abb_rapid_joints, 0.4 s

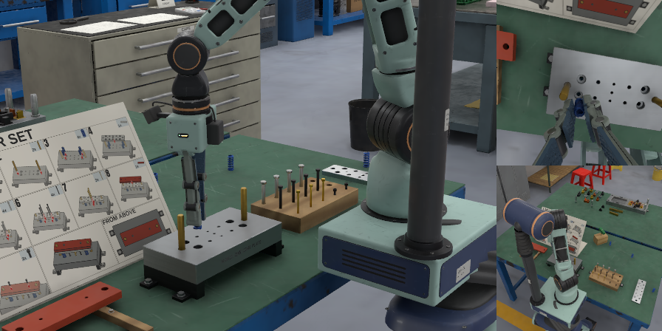R joints -62 9 -22 124 4 48 12, 303 241 952, 0 -1 -100, 42 -91 1, 15. Torso joints 320. Base. Camera -624 1220 1484, 60 -73 -32, -77 -63 -1
MoveAbsJ [-62.2,9.2,-22.2,124.4,4.4,47.6,12.5], vmax, fine, tool0;
g_MoveTo 14.6;
Set_torso [320.4];
Set_base [0.0,0.0,0.0];

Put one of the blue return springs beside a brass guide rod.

MoveAbsJ [-63.1,10.9,-23.3,125.5,5.8,44.9,11.0], vmax, fine, tool0;
g_MoveTo 0.0;
Set_base [0.1,0.2,0.0];
